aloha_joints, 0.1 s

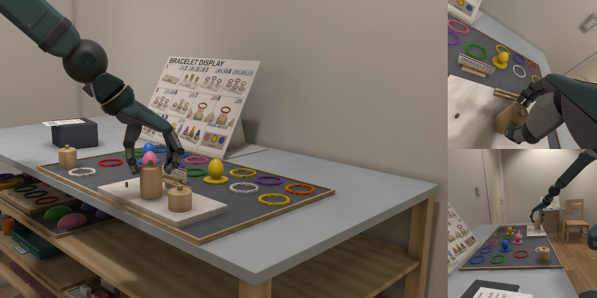R joints -17 1 133 9 5, 477 143 885, -1 5 -100, 97 22 0, 48, tips 15 15 124, 23 78 126, 7 78 125. Torso joints 489. Base. Camera 551 -781 1135, 7 97 -23, 100 -7 0
[-0.290, 0.017, 2.318, 0.159, 0.079, 0.50, 0.015, 0.015, 0.124, 0.023, 0.078, 0.126, 0.007, 0.078, 0.125, 0.489, 0.000, 0.000, 0.000]

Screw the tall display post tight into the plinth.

[-0.309, 0.035, 2.293, 0.173, 0.003, 0.50, 0.015, 0.015, 0.124, 0.023, 0.078, 0.126, 0.007, 0.078, 0.125, 0.488, 0.000, 0.000, 0.000]
